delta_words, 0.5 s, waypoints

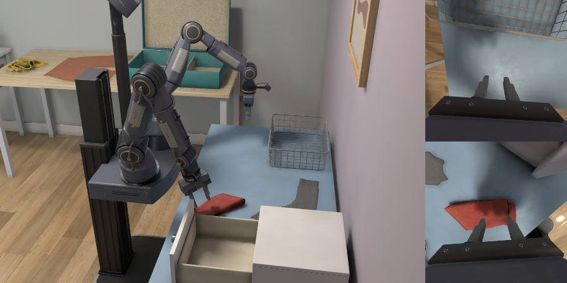R -57 1049 1479, 24 96 12, -86 26 -43, 47. L 158 950 2029, 0 100 0, -13 0 -99, 33. Base. Camera 1892, -1 47 88, 100 1 0

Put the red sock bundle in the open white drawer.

R right 52 up 18 away 26 tipnear 5 tipleft 10 open 13 L right 0 tipaway 0 B500500500
